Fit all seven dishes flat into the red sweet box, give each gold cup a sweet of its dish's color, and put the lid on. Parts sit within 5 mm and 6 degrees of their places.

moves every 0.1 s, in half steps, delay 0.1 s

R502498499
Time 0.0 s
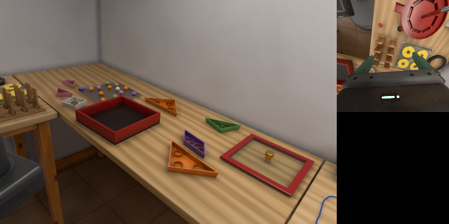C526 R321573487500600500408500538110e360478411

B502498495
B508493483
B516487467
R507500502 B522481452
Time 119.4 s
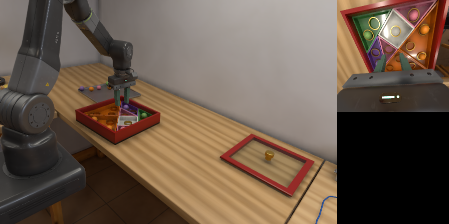C526 R461613497501600500431501427038e424485448

R465500624502510501500
R466500623502510501500
R467500621502510501500
R467500621502510501500
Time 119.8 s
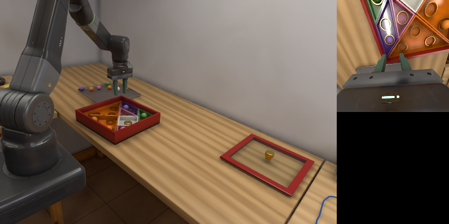C526 R454613525501600499426500433038e422493464

R467500621502512501500
R467500621502510501500
R467500621502508501500
R469504615500508500500
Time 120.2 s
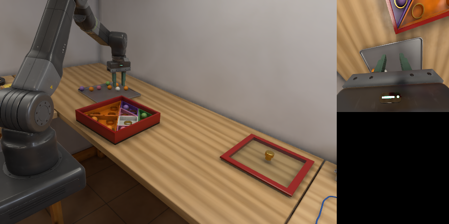C526 R447614553501600499421500439038e419506479

R470514606500506500500
R478530581
R486540553
R493536526
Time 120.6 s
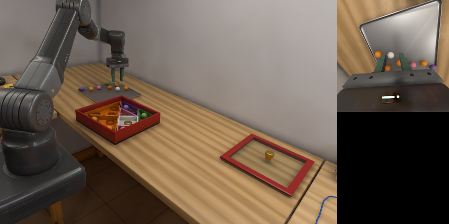C526 R442618576501600498418500443038e417523494

R497524508
R500510500503502499500
hold
R499498497
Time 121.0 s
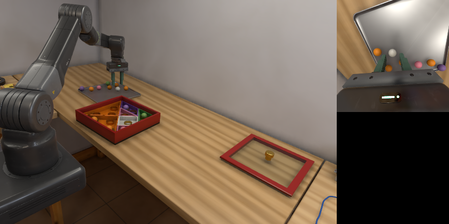C526 R441624580501600499418500443038e417529498

hold
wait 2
R502496497
hold
hold
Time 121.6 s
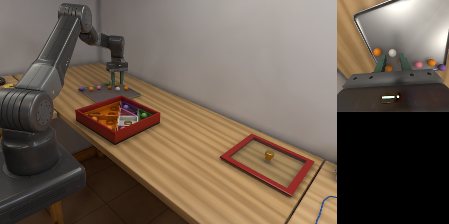C526 R441623580501600500418500443038e416528498

R500498496
hold
hold
R501506498
R500514500502498501500
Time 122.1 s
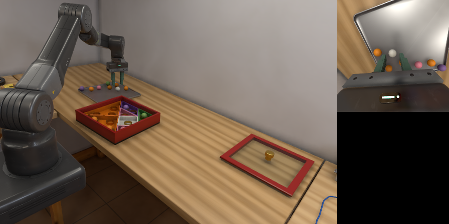C526 R441623579501600500418500443038e417528498

R500522500
R501526498
R501524498
R499516497
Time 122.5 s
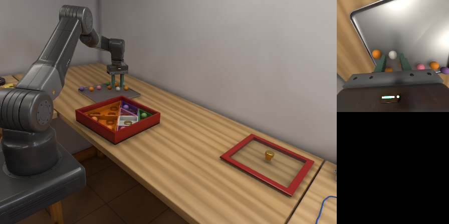C526 R441628580500600500418500443038e417530499

R499506497
hold
R501498498500500500486
hold
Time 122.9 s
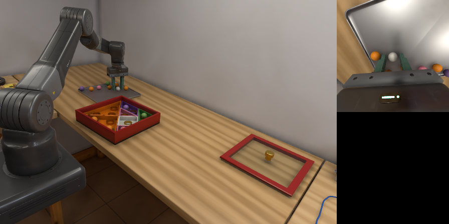C526 R441631580500600500418500443038e417532500

hold
hold
hold
hold
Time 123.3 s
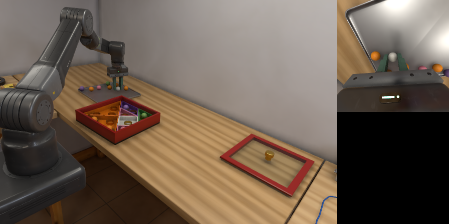C526 R441631580500600500418500443026e417532500

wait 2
R500484496
R500468496
R501444494500502500500
R504426486
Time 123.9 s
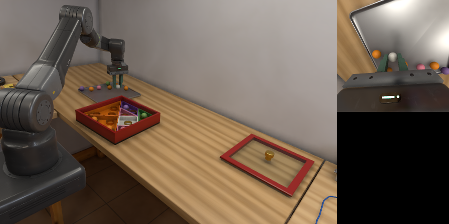C526 R441626580500600500418500443026e417530499

R515422453500506500500
R527436415500512500500
R534460392500520500500
R536484381499526502500
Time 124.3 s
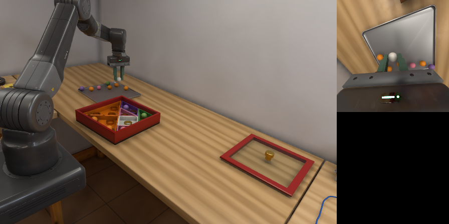C526 R445612567500600500414501449026e418516489

R538496378499528502500
R538498378498528499500
R538498378498528499500
R538498378500528500500
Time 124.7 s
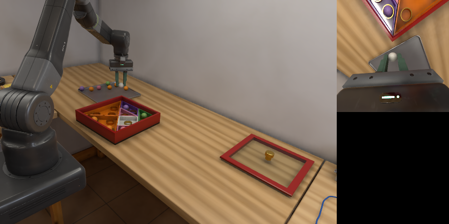C526 R453611540500600500405500468026e421500473

R539498376500528500500
R539498376498528499500
R538498378498528499500
R537500379498528499500
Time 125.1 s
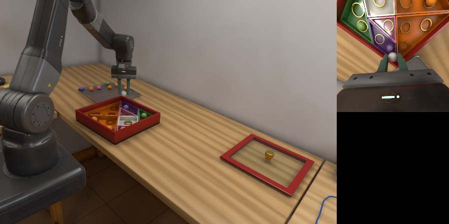C526 R461611513500600500401500489026e425490458

R538500382500524500500
R535502390499518502500
R529508407497510501500
R520514430498504499500
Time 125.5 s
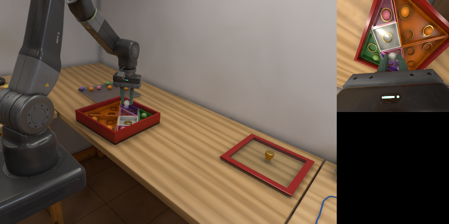C526 R468612489499600500400499506026e427484444

R512516458
R506516478
R503512492
hold
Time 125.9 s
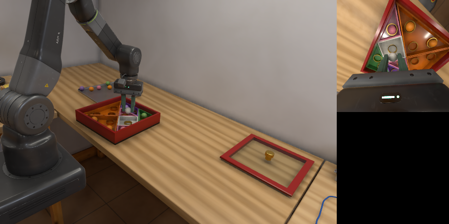C526 R471615480500600500400500507026e429483441

hold
hold
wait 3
R497500501
hold
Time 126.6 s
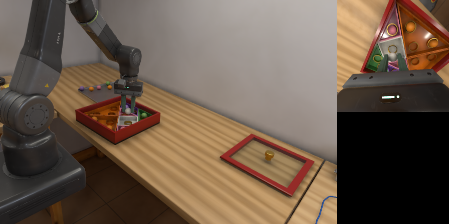C526 R471615481500600500400500507026e430484442

hold
hold
R499508497
R499518497
R501532498
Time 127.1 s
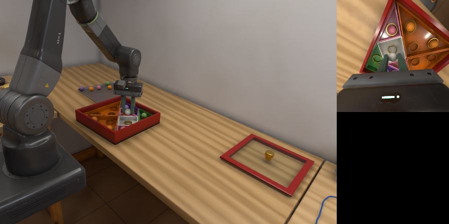C526 R470617480500600500400500507026e430484443

R501540498
R501540498501498498500
R499532497
R499522497
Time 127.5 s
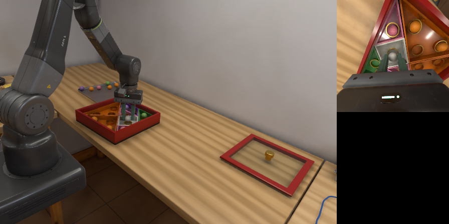C526 R471625481500600500400500506026e433487449

R499516497500500500505
R498508499
R498502499
hold
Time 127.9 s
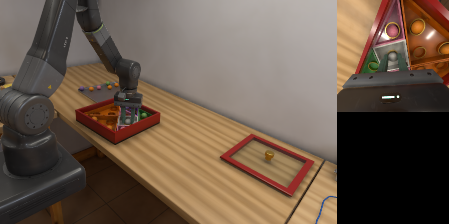C526 R471628480500600500400500506026e435489452

hold
hold
hold
hold
R499486497
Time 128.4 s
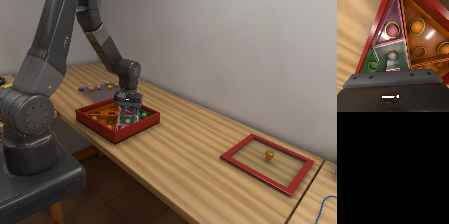C526 R471628480500600500400500506031e435489452

R500470500
R497446512
R493432531500500500507
R484444568
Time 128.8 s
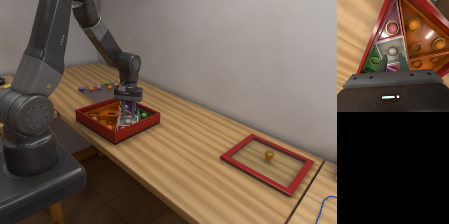C526 R471620483500600500400500506031e432486447

R478466604
R474486622
R474496625
R475500623
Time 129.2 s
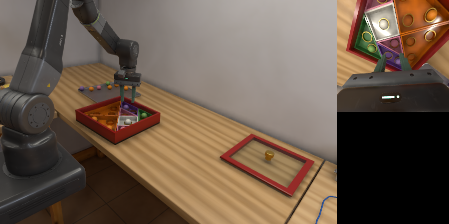C526 R466613506501600500400501506038e428488452

R475500623
R474500622
R474500622
R475498623
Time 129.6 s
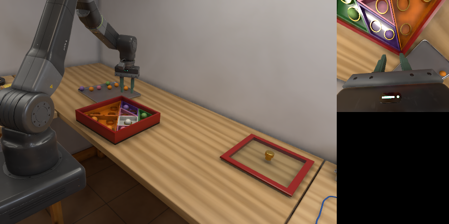C526 R461614534501600499400501506038e426497468

R475498623
R474498622
R475500621
R477506617502500501500
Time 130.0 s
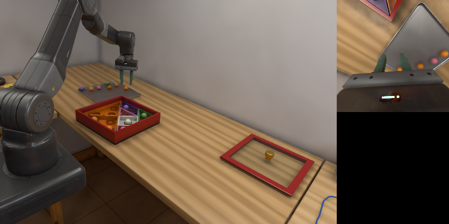C526 R456613561501600499400501506038e424510483

R479514609
R484530582
R488540554
R496536526
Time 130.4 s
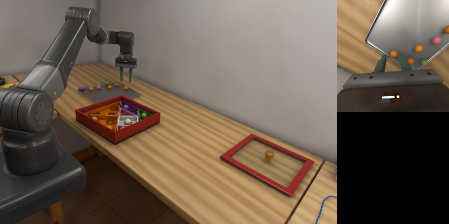C526 R452619583500600499400500506038e423531498

R499524509
R500510500
hold
hold
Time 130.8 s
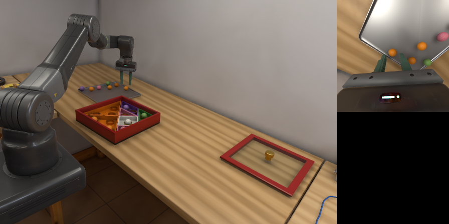C526 R452624586500600500400500506038e423537502

R502498497
hold
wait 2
R500496496
hold
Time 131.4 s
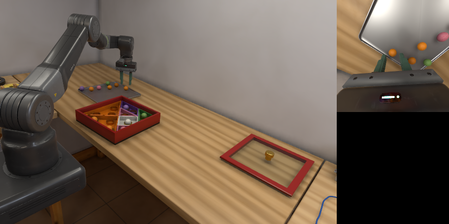C526 R452624585500600500400500506038e423537502

hold
hold
R501506498
R501516498
R502524497
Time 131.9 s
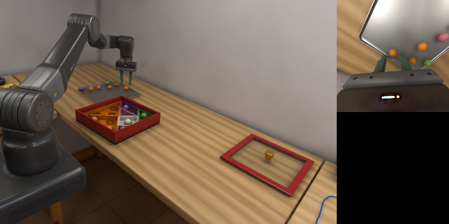C526 R452624585500600500400500506038e423537502

R500526496
R499522497
R499516497
R499508497
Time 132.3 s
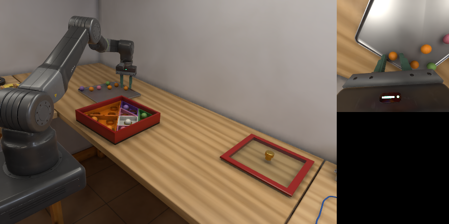C526 R452630585500600500400500506038e423540503

hold
hold
R501496498500500500486
hold
hold
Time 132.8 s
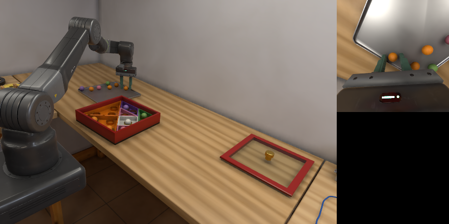C526 R452631585500600500400500506038e423540503

R499498497
hold
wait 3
R499484497
R500468496
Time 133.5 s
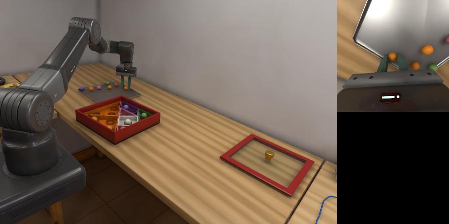C526 R452631585500600500400500506026e423540503

R501442494
R501426484
R500424451
R502436409500498500500
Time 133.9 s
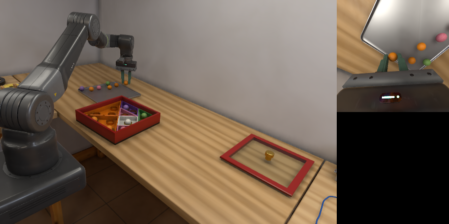C526 R452620584500600500400500506026e423534500

R502460383
R501484373500498500500
R502496372500496500500
R503498370500496500500
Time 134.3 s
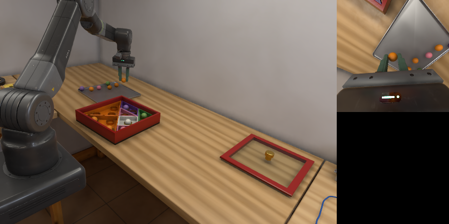C526 R452611561500600501400500505026e422510484

R501498369
R501498369498496499500
R501498369
R501498369497496501500
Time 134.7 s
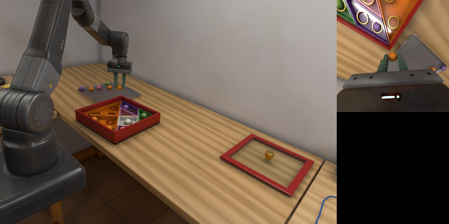C526 R452611533501600501400501502026e421495466

R502498372
R502500372500498500500
R502500374500498500500
R500502382
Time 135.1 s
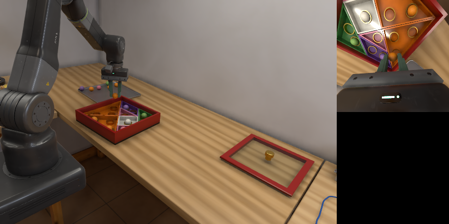C526 R452611505500600501400500499026e420485449

R500508401498498499500
R500514425
R501518453
R501516479
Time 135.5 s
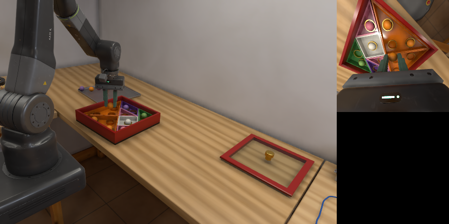C526 R451613483501600501400501498026e419480438

R500510493
hold
hold
hold
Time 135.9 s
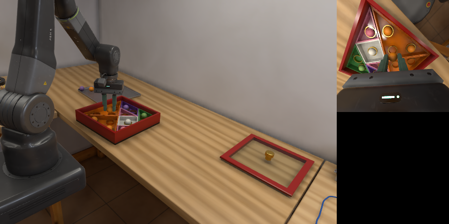C526 R451616480501600500400501498026e419481438

hold
hold
R500500500
R499500502
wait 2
R501500498
R501502498
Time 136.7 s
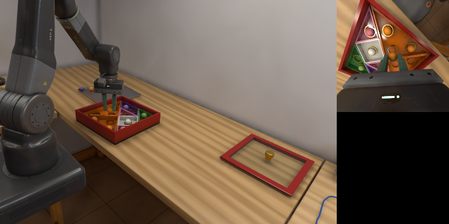C526 R451616481501600500400501498026e419481439

R501508498
R499518497
R501532498
R500540500
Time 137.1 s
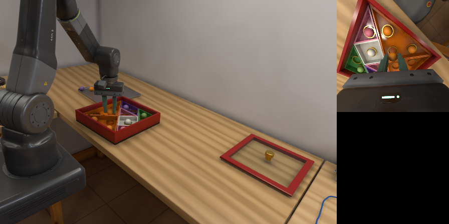C526 R451619480501600500400501498026e420482441

R500540500
R499532497
R501524498
R501516498502500501505
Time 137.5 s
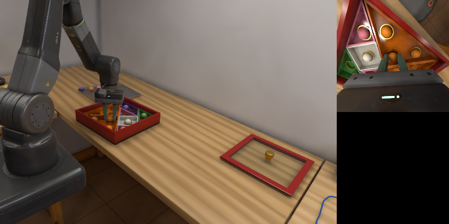C526 R451627480500600500400500498026e423485449

R499508497
hold
hold
hold
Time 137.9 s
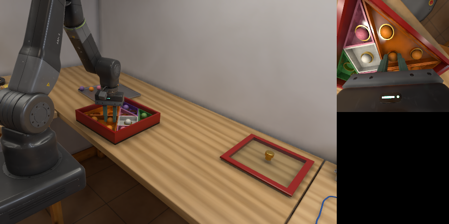C526 R452628480500600501400500498030e424486451

R500500500
hold
hold
R500488500
R500472500
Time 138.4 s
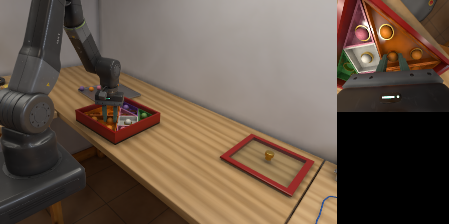C526 R452628480500600500400500498031e424486451

R494450506
R486434522500500500507
R468444555
R452464588
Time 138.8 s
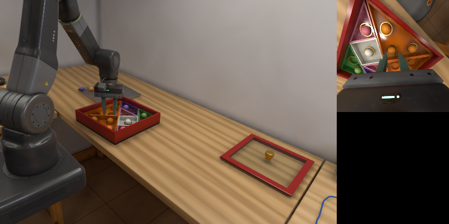C526 R450619483500600501400500498031e420482442

R444484606
R442494610499500502500
R443500608
R441500607
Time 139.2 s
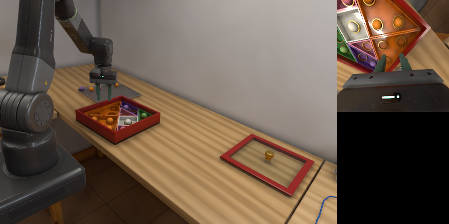C526 R439614505500600500400500498038e415485450

R441500607
R443500608
R443500608
R441498607
